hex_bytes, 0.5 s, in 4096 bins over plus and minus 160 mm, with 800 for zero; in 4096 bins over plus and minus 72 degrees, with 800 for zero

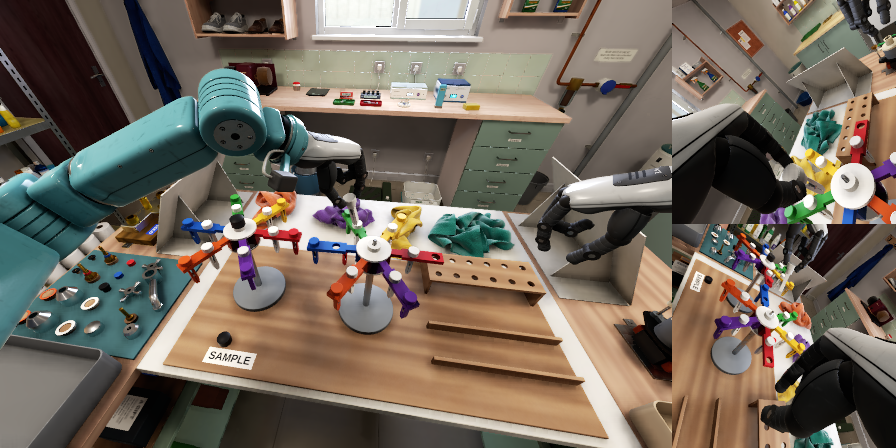R 322 259 245, 0 100 0, -76 0 65, 9, tips 15 29 124, 15 64 125, 6 43 74. L 23 245 358, 23 96 14, -79 27 -55, 8, tips 15 -30 124, 16 -63 125, 7 -45 66. Base. Head 8 41. Camera 630, 0 65 76, 100 0 0

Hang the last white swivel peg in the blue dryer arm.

800800800800800800E7C8008008008008008008008008006B08BE9C06997E2662FFF800800800800800800800800800800800800800800
